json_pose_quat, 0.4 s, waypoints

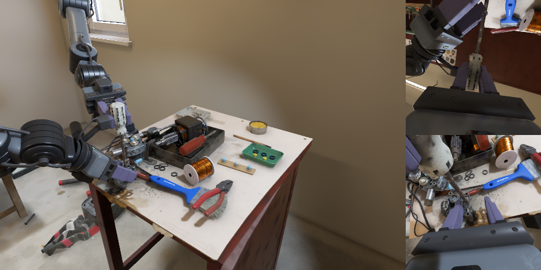R 304 56 57, 5 72 -70, 100 -8 -1, 50. L 291 75 188, 92 -31 -25, 32 95 -2, 28. Base. Camera 768 -255 440, -51 72 -47, 81 59 1
{"right": {"position": [0.304, 0.056, 0.057], "rotation": [0.269, -0.680, -0.622, -0.282], "gripper": 0.050}, "left": {"position": [0.291, 0.075, 0.188], "rotation": [0.603, 0.123, 0.781, -0.105], "gripper": 0.028}, "base": [0.000, 0.000, 0.000]}

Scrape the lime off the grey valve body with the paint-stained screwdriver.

{"right": {"position": [0.303, 0.055, 0.051], "rotation": [0.259, -0.681, -0.624, -0.281]}, "left": {"position": [0.285, 0.062, 0.184], "rotation": [0.601, 0.127, 0.783, -0.098], "gripper": 0.000}}
